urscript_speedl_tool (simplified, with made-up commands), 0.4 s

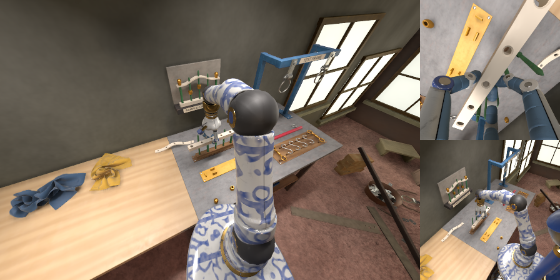R 8 534 522, 1 100 -2, -44 2 90, 19, tips 0 -24 146, 10 10 143, -10 10 143. Base. Camera 728, 0 72 69, 100 0 0

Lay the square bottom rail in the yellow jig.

speedl(in_tool([-0.090, -0.119, 0.182, 0.00, 0.00, 0.00]), a=5)
rq_move(248)
set_thumb([0.000, 0.002, 0.000])
set_index([0.001, -0.003, -0.001])
set_middle([-0.001, -0.003, 0.001])
set_base([0.000, 0.000, 0.000])
